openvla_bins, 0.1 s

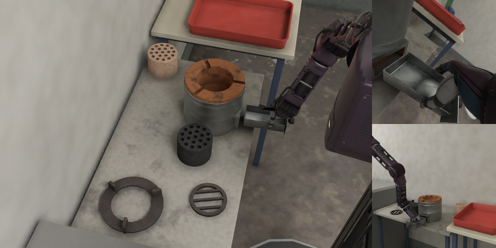R 307 -23 1607, -16 62 77, 21 -74 64, 68, tips 12 1 104, 20 82 105, 5 81 105, -9 36 47, -18 35 43. Base. Camera 1243, 2 -65 -76

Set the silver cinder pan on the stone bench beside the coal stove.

127 128 128 128 128 127 168 128 128 128 128 128 128 128 128 128 128 128 128 128 128 128 128 128 128
